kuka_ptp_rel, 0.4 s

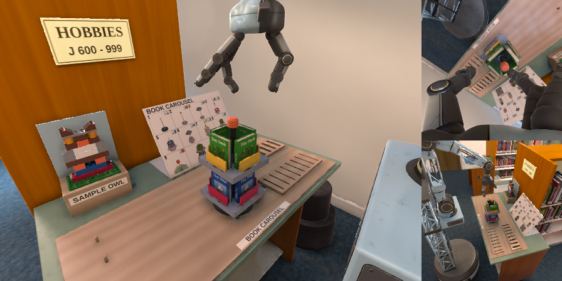R joints 3 -8 3 130 0 57 -35, 448 6 402, 0 0 -100, 81 58 0, 69, tips 0 -47 176, 30 125 157, 0 45 178, -30 121 160. Torso joints 549. Camera 182 450 499, 62 -66 -43, -74 -67 -5

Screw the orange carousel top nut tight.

PTP_REL {A1 -0.01, A2 -1.53, A3 -0.12, A4 0.34, A5 0.08, A6 1.16, A7 -0.16}
GRIP(69.9)
